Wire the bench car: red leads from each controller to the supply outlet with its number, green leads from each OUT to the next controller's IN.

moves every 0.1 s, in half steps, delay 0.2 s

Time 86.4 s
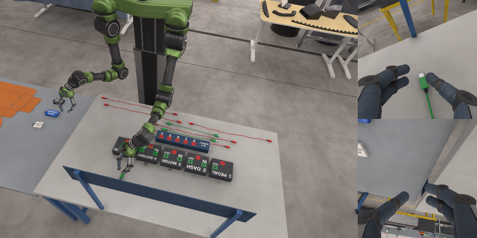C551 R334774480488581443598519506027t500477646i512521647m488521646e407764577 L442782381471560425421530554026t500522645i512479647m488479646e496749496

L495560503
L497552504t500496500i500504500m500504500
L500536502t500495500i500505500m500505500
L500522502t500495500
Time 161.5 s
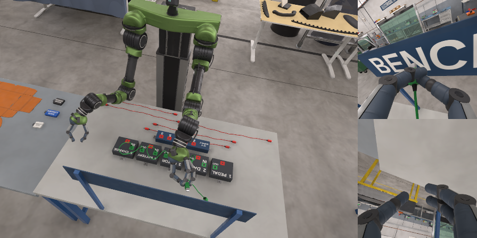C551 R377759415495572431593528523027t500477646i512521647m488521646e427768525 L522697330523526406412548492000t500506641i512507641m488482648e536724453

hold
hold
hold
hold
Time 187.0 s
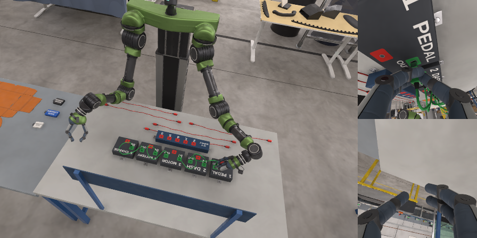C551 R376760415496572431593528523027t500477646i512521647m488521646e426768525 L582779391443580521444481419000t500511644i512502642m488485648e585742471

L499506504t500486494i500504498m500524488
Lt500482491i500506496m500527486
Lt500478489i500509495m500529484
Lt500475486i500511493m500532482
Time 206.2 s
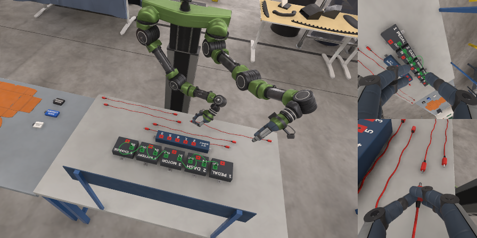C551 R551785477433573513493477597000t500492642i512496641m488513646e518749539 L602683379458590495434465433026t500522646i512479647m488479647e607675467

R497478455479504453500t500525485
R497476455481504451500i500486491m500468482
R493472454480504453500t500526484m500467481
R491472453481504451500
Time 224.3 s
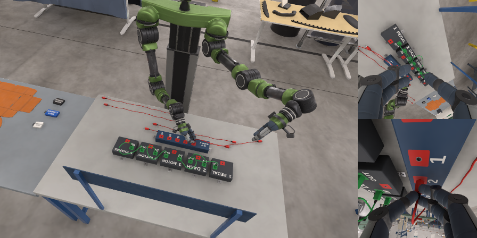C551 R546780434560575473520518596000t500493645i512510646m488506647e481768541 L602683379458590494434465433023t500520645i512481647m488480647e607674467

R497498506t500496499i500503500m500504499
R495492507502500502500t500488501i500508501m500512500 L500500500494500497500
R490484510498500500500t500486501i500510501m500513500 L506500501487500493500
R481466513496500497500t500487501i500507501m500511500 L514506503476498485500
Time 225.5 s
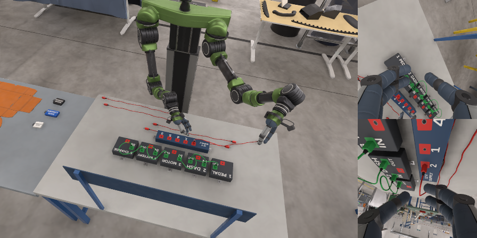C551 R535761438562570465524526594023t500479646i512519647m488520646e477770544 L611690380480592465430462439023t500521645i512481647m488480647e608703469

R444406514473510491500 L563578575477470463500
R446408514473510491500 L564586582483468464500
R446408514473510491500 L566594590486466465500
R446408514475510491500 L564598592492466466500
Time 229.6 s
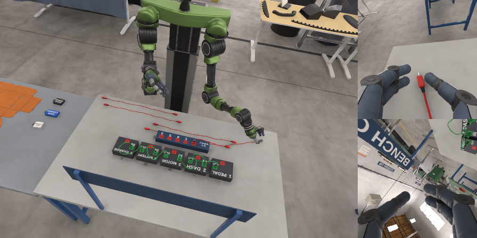C551 R495688446555517418553569550023t500479646i512519647m488520646e469768538 L666786450580560506485530406023t500521645i512481647m488480647e583775534

L500534502t500495500i500506499m500506499
L497522504i500506500m500506500
Lt500495500i500505500m500505500
L498504502t500495500i500505500m500505500
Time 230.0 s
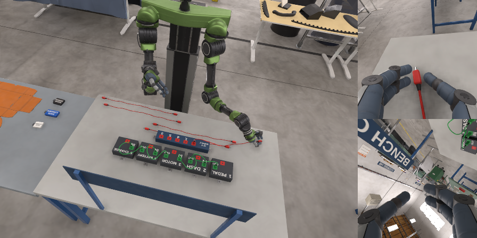C551 R495689446555517418553569550023t500479646i512519647m488520646e469768538 L666794450579560510490530405020t500519645i512483647m488482647e582775534

Lt500495500i500505500m500505500
Lt500501500i500505500m500501500
Lt500501500i500505500
Lt500498500i500501500m500503499
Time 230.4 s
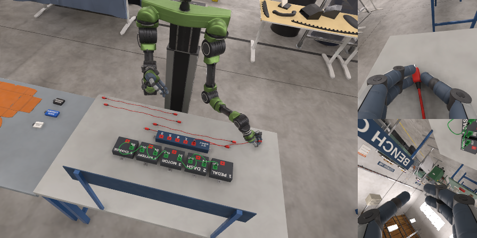C551 R495688446555517418553569550023t500479646i512519647m488520646e469768538 L666796450579560510490529405008t500513646i512490647m488487647e582775535

Lt500488495i500507496m500510496
Lt500479490i500513493m500518493
Lt500474485i500518490m500524488
Lt500477487i500513493m500526488
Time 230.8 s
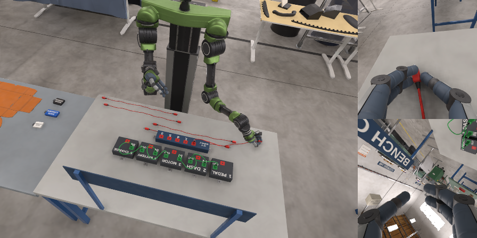C551 R495689446555517418553569550023t500479646i512519647m488520646e469768538 L666796450579560510490530405004t500512645i512494646m488487647e582775535

Lt500480489m500526487
Li500509495m500527487
L499498504t500481490
L500486502
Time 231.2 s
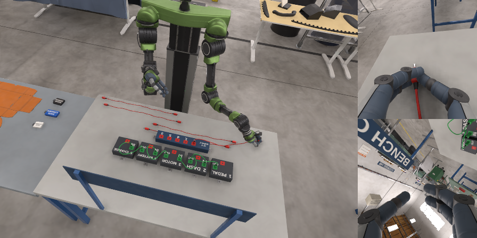C551 R495689446555517418553569550023t500479646i512519647m488520646e469768538 L666796450579560510490530405000t500508643i512502642m488486647e582775534

L500470500
L495444485494504501500t500486493i500505497m500523489
L486426467487510502500t500492497i500501500m500519492
L471428441477520504500t500495498i500498501m500516493
L459442419470528506500t500494498
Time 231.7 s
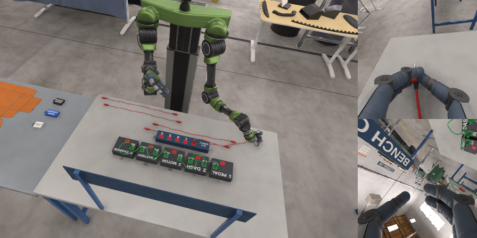C551 R495689446555517418553569550023t500479646i512519647m488520646e469768538 L666793449579560510490529405000t500508643i512502642m488486647e582775534

L447460404464534507500
L440472397460534508500
L434476398457534510500t500491496i500502499m500516493
L430478399457532512500t500488495i500504498m500518492
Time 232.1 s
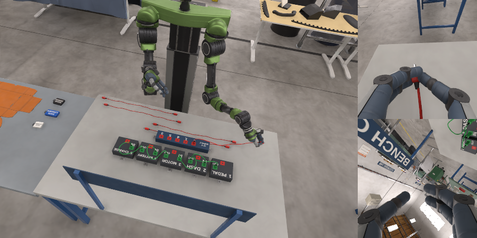C551 R495688446555517418553569550023t500479646i512519647m488520646e469768538 L661784438578562492478516404000t500510644i512500643m488487647e583774531

L427478404455530514500t500486493i500505497m500520490
L426478408454528518500t500484492i500507496m500523489
L423478416453526520500t500482491i500508496m500525488
L423478422453522521500t500480489i500509495m500527486
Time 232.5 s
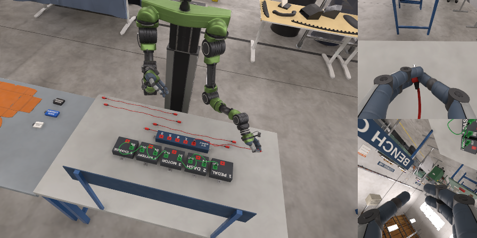C551 R495689446555517418553569550023t500479646i512519647m488520646e469768538 L651781421571562466461493408000t500509644i512501642m488487647e582774531

L423478432453518523500
L426478441452514525500
L430478450452508527500t500486493i500504498m500523489
L437478459454504530500t500492497i500499500m500519492
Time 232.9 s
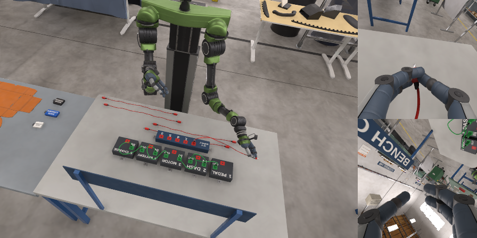C551 R495689446555517418553569550023t500479646i512519647m488520646e469768538 L639777408559558443453467418000t500508643i512503642m488487647e581774531

L445478469455500532500t500495498i500498501m500517493
L451478478457496532500t500494498
L458476486459492535500m500516493
L465476493460490537500
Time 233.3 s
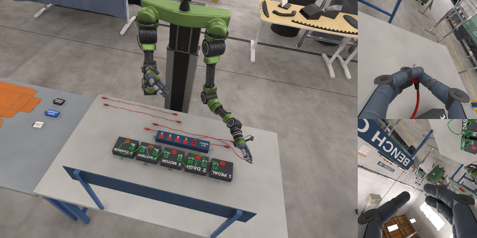C551 R495688446555517418553569550023t500479646i512519647m488520646e469768538 L629774400548550428457442431000t500509644i512501642m488487647e580774532

L472476499464486538500
L477478504466484538500
L482480507473482535500
L486482508475482534500
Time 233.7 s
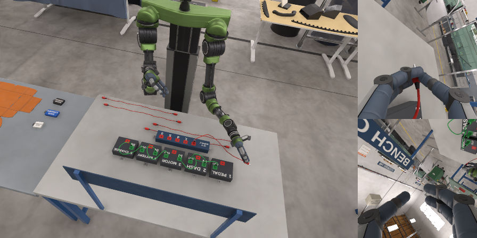C551 R495688446555517418553569550023t500479646i512519647m488520646e469768538 L623771398543543421470424443000t500510644i512501643m488487647e578775533

L491482506477484532500
L490480508477482534500
L490480508478480539500
L488480510479478543500
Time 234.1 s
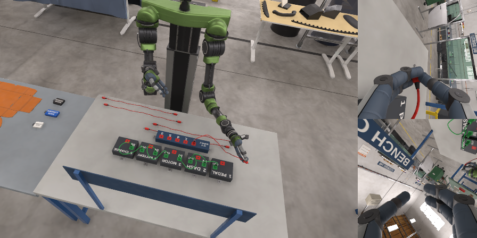C551 R495689446555517418553569550023t500479646i512519647m488520646e469768538 L621768398543539418493411454000t500510644i512501643m488487647e576775535

L486482510481478545500
L482482507485478548500
L478482506487478548500
L471484505488480551500
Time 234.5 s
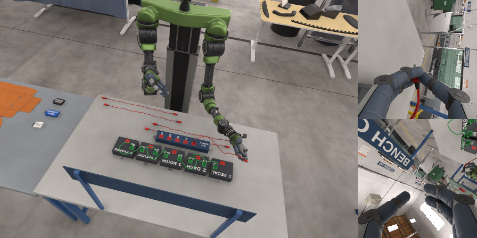C551 R495689446555517418553569550023t500479646i512519647m488520646e469768538 L619765399543538418517408465000t500510644i512501643m488487647e575775534

L462484505490482551500
L452486505494486552500
L440486507496488552500
L429488507500490553500
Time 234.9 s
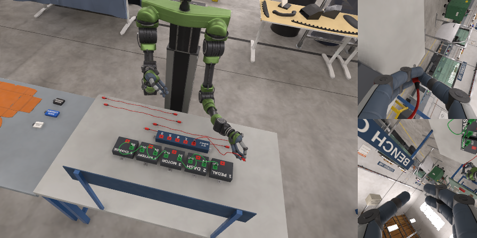C551 R495689446555517418553569550023t500479646i512519647m488520646e469768538 L616763400541544420544414475000t500510644i512501643m488487647e574775532

L417490508502494555500
L406492512506496554500
L395496516508500554500
L382498522512502553500
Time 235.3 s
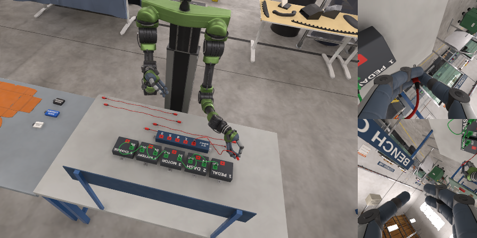C551 R495688446555517418553569550023t500479646i512519647m488520646e469768538 L606762400532553422567429480000t500510644i512501643m488487647e572774529

L372502528514504554500t500488495i500501500m500513495
L363506537519506550500t500485493i500503499m500515494
L357512542520508547500t500483492i500505498m500518493
L356524548522506543500t500481490i500507496m500521491
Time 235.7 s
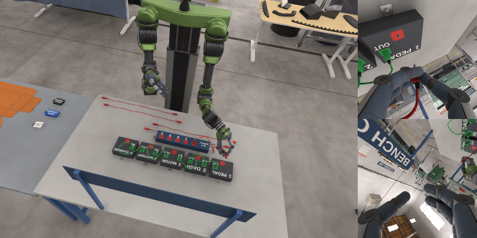C551 R495689446555517418553569550023t500479646i512519647m488520646e469768538 L591762402518562424583448478000t500510644i512501643m488487647e570773527

L362536551521504537500t500480488i500509495m500523489
L383558547519500528500t500478487i500510494m500526488
L411572538515498519500
L446570524510498512500
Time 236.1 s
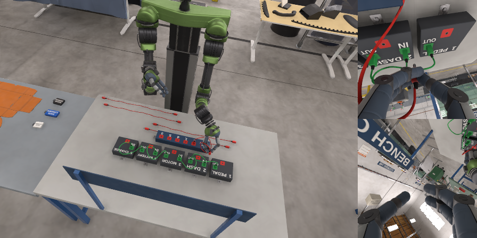C551 R495689446555517418553569550023t500479646i512519647m488520646e469768538 L567765409497572431592475471000t500507643i512502642m488485648e566773526

L475554515t500484492i500505498m500522491
L490532508t500490496i500501500m500517493
Lt500492497i500499501m500515494
hold
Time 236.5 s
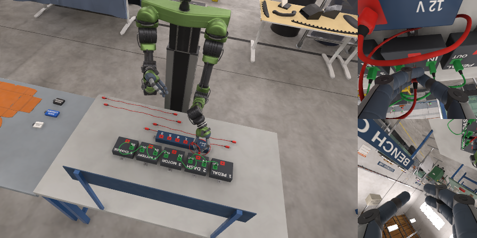C551 R495689446555517418553569550023t500479646i512519647m488520646e469768538 L556776414492576436594485470000t500507643i512502642m488485648e565774530

hold
hold
L502498500
L503502494502502500500
L505504487504500501500
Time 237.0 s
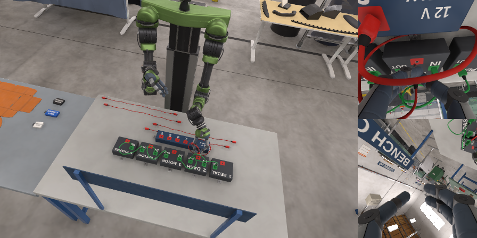C551 R495688446555517418553569550023t500479646i512519647m488520646e469768538 L555778414491576436594486470000t500508644i512501643m488485648e565774531

L505506483506500501500
L505506483
L504508489504500501500
L503510494
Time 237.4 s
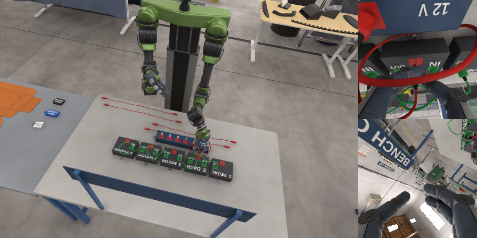C551 R495688446555517418553569550023t500479646i512519647m488520646e469768538 L556779413491577437594487470000t500508644i512501643m488485648e565774529

L500512500
L500512502
hold
L500506502
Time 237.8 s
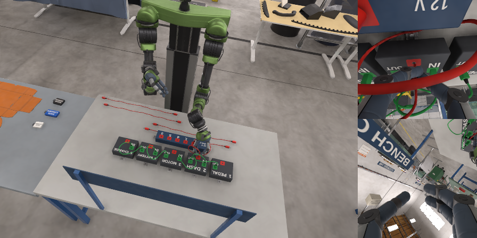C551 R495689446555517418553569550023t500479646i512519647m488520646e469768538 L556780411491578439594487469000t500508644i512501643m488485648e565773527

Lt500488494i500503498m500517493
Lt500486493i500505498m500519492
Lt500484492i500507497m500521491
Lt500482490i500508496m500524490
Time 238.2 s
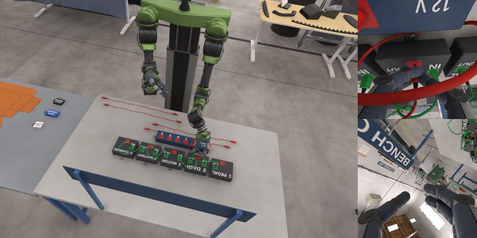C551 R495688446555517418553569550023t500479646i512519647m488520646e469768538 L556781411491578438594487469000t500508644i512501643m488485648e565773528

Lt500476485i500512492m500529486
L500508500t500470479i500518488m500535481
L500514498t500470478m500536480
L502518498t500471479
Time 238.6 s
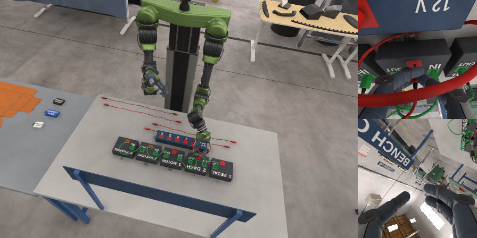C551 R495689446555517418553569550023t500479646i512519647m488520646e469768538 L556781411490578438594487469000t500506643i512502642m488485648e565773528

L502522498502500500500t500471480
L502526498
L502526498
hold
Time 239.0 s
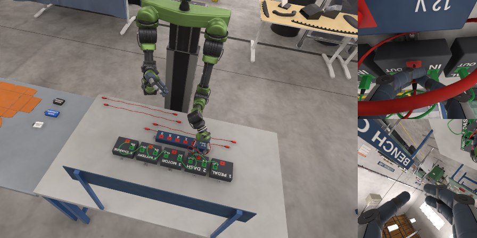C551 R495688446555517418553569549023t500479646i512519647m488520646e469768538 L556782411490578438594487469000t500505642i512504641m488485648e565773528

hold
hold
hold
L502518498
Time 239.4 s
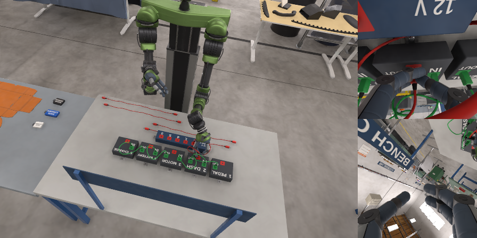C551 R495688446555517418553569550023t500479646i512519647m488520646e469768538 L556783410490578438594488469000t500505642i512504641m488485648e565774528

L502516498
L502506500
L500494502
L500492502
hold
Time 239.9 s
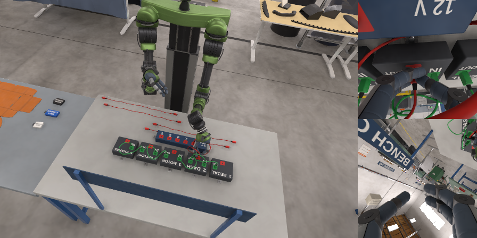C551 R495688446555517418553569550023t500479646i512519647m488520646e469768538 L556783410490578438594488469000t500505642i512504641m488485648e565774528

hold
hold
hold
hold
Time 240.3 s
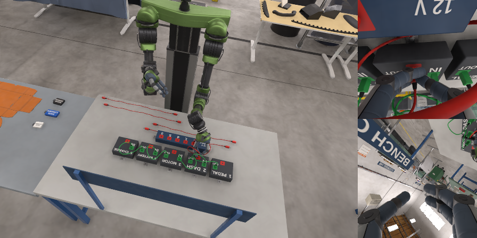C551 R495688446555517418553569550023t500479646i512519647m488520646e469768538 L556783410490579439594488469000t500505642i512504641m488485648e565774528

L500498502
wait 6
Lt500472480i500515490
Lt500473480i500514490m500535481
Lt500487492i500506496m500518493
Lt500502500i500498500m500500501
Lt500504500i500496500m500499500
Lt500505500i500495501m500497500
Lt500505500i500494501m500497499
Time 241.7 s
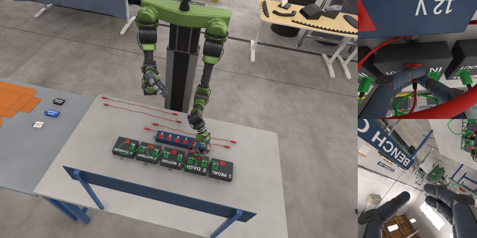C551 R495688446555517418553569550023t500479646i512519647m488520646e469768538 L556783411490579439594488469000t500507642i512503641m488484649e565773528

Lt500510501i500484503m500494498
Lt500509502i500482504m500496498
Lt500508503i500480506m500499499
Li500480505m500502499
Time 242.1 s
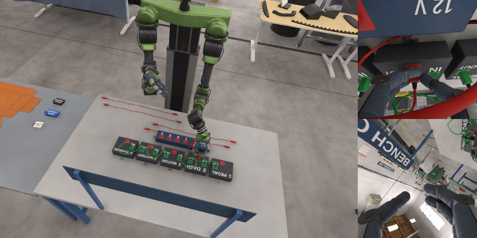C551 R495689446555517418553569550023t500479646i512519647m488520646e469768538 L556783410490579439594488469007t500513642i512497641m488480648e565773528

Li500491503m500502500
R499500504496500497500 L500494508i500499501
R499502506493496495500 L503486517i500502500m500501500
R496508509484492487500 L506474534i500503500
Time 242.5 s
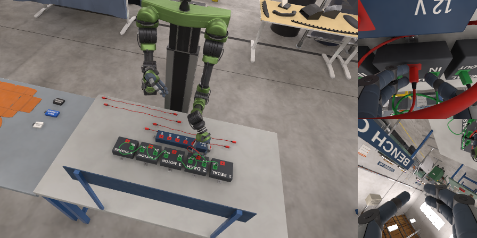C551 R495689446555517418553569550023t500479646i512519647m488520646e469768538 L556783410490579439594488469025t500521645i512477647m488479647e565773528

R494514511478486477500 L510460553
R491518515474482468500 L522450563498496500500
R489520516473480462500 L538444564498492500500
R489522514473480458500 L565442553496486501500
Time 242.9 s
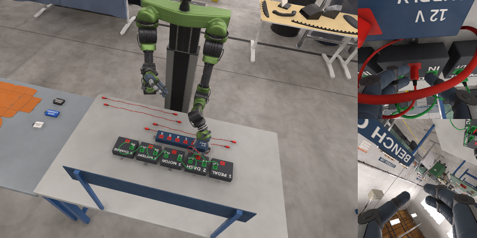C551 R495689446558509419555569547023t500479646i512519647m488520646e467771543 L557780414490579439594488469024t500521645i512480647m488480647e565774530

R489524512476480457500 L592440540494480501500t500499500
R490526508476480455500 L613440528491476502500
R492526509478480455500 L623442516489472502500
R493524507482480458500 L618452502490474500500
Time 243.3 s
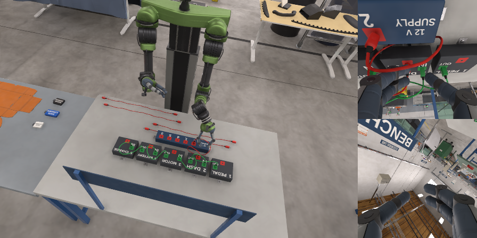C551 R493692448566486426564563544023t500479646i512519647m488520646e465775556 L565771423493577437596488475024t500521645i512480647m488480647e567775534

R495520507484484464500 L604466488492476500500
R495512505490488476500 L592478477492480498500
L570488477494484499500
hold
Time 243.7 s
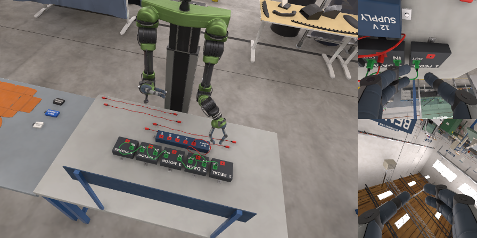C551 R492695449567464435572552546023t500479646i512519647m488520646e464776563 L583764424501574433599488489023t500520645i512480647m488480647e570775533

R499498504498500498500 L520496494
hold
hold
R502500502
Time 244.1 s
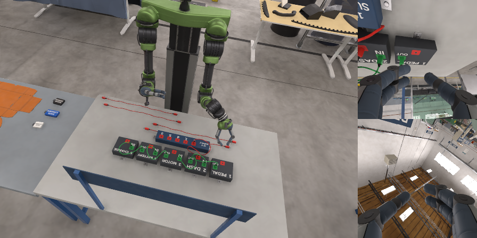C551 R492696449567459438574549547023t500479646i512519647m488520646e464776564 L592762420506573431599487495023t500520645i512480647m488480647e571774530

hold
L500498502
hold
hold
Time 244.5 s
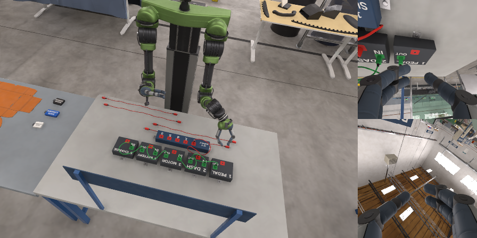C551 R492696449567458438574549546023t500479646i512519647m488520646e464776564 L592762420507572431599487496023t500520645i512480647m488480647e571774530

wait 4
R499498504500500500500
R503492507499496496500
R508478514494490487500
R513456525487478473500
R517432540480464457500
R514408556473450442500
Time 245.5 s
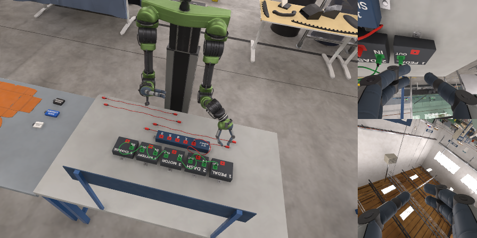C551 R492695450567457440574548547023t500479646i512519647m488520646e464776564 L592762420507572431599487496023t500520645i512480647m488480647e571774530

R502392572467434426500
R481380586460420411500
R453380595455406396500
R419394594449396382500
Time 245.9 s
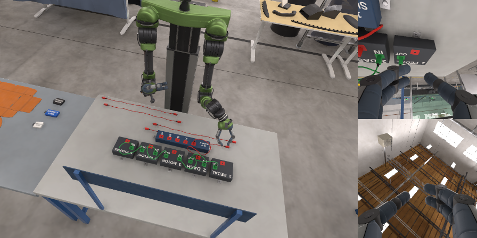C551 R494685456565438457573538556023t500479646i512519647m488520646e465776560 L592762420507572431599487496023t500520645i512480647m488480647e571774530

R384420584445388371500
R354458559443382361500
R338506526441380352500
R339560487440382346500
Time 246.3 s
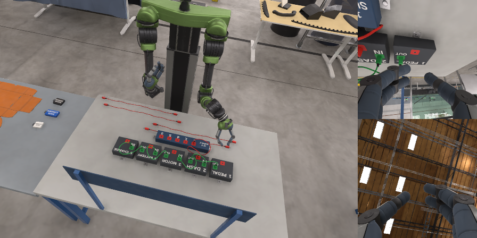C551 R484665472522403506549517585023t500479646i512519647m488520646e468774552 L592762420507572431599487496023t500520645i512480647m488480647e571774530

R362604455439388340500
R396630445438400337500
R442634454442416336500
R490628469451428340500
